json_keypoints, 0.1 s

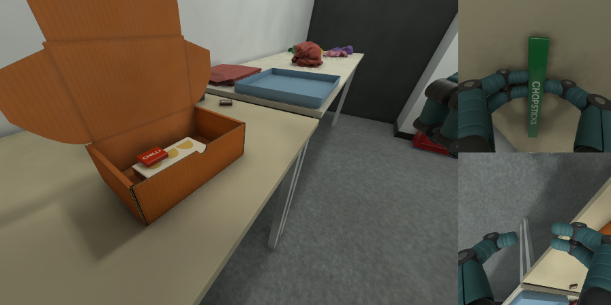R 347 -239 154, 7 14 -99, -1 99 14, 43, tips 0 -31 129, 12 29 130, -12 29 130. L 387 678 1, -4 4 -100, -80 -60 0, 17, tips 0 20 129, 12 -15 131, -12 -14 131. Base. Head 0 35. Camera 196 0 259, 82 0 -57, 0 -100 0
{"right": {"points": [338.6, -255.5, 272.5, 347.4, -270.1, 149.6, 346.7, -207.8, 158.2], "thumb": [0.0, -31.0, 129.4], "index": [11.5, 28.9, 130.2], "middle": [-11.5, 29.0, 130.2]}, "left": {"points": [391.2, 672.9, 120.6, 371.7, 667.0, 0.9, 401.5, 689.4, 0.8], "thumb": [0.0, 19.6, 129.2], "index": [11.5, -15.0, 130.6], "middle": [-11.5, -14.5, 130.6]}, "base": [0.0, 0.0, 0.000], "head": [0.001, 0.609]}

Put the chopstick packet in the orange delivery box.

{"right": {"points": [338.5, -255.7, 272.8, 347.4, -270.4, 149.9, 346.7, -207.8, 158.6], "thumb": [0.0, -31.0, 129.9], "index": [11.5, 29.0, 130.1], "middle": [-11.5, 29.6, 130.5]}, "left": {"points": [391.1, 673.9, 132.6, 377.5, 672.4, 12.9, 395.7, 686.1, 12.8], "thumb": [0.0, 15.1, 126.8], "index": [11.5, -11.3, 129.1], "middle": [-11.5, -10.0, 129.0]}}
